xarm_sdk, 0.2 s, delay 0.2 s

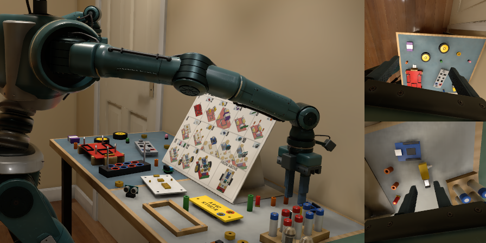R 552 -526 59, 0 0 -100, 1 -100 0, 37. L 322 419 289, 1 -1 -100, 99 -16 1, 110. Base. Camera -266 -1364 471, 48 85 -20, 87 -48 5
right.set_servo_cartesian([552.4, -526.3, 58.9, 179.9, 0.0, 0.8])
right.set_gripper_position(285)
left.set_servo_cartesian([321.9, 419.2, 289.4, 179.5, 0.2, 80.8])
left.set_gripper_position(850)
base.move(0.0, 0.0, 0.0)

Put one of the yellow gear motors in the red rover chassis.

right.set_servo_cartesian([552.4, -525.9, 53.1, 179.9, -0.1, 1.0])
left.set_servo_cartesian([322.0, 419.1, 289.7, 179.5, 0.2, 80.8])
base.move(0.1, 0.0, 0.0)
